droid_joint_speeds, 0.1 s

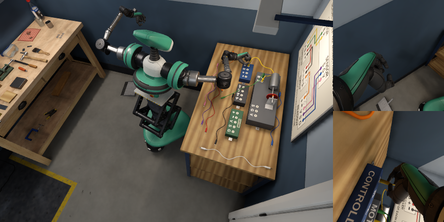R joints 109 73 -112 100 14 -80 29, 561 -559 72, -9 -92 -38, 99 -11 3, 0, tips 9 37 105, 19 55 109, 6 45 62, -11 43 56, -22 41 51. L joints 106 102 -64 115 106 -78 27, 422 394 227, 0 -34 -94, -100 -8 3, 9, tips 17 -30 106, 18 -64 108, 6 -43 74, -10 -40 66, -22 -39 60. Torso joints 182. Base. Camera -674 -742 1347, 36 36 -86, 55 -83 -11

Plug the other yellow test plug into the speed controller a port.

[0.02, 0.04, 0.03, 0.04, 0.00, -0.01, -0.05, 1.00, 0.000, 0.000, 0.000, 0.000, 0.000, 0.000, 0.000, 0.000, 0.000, 0.000, 0.000, 0.000, 0.000, 0.000, 0.000, 0.00, 0.03, -0.01, 0.01, 0.02, 0.01, -0.02, 0.90, 0.000, 0.000, 0.000, 0.000, 0.000, 0.000, 0.000, 0.000, 0.000, 0.000, 0.000, 0.000, 0.000, 0.000, 0.000, 0.001, 0.000, 0.000, 0.00]
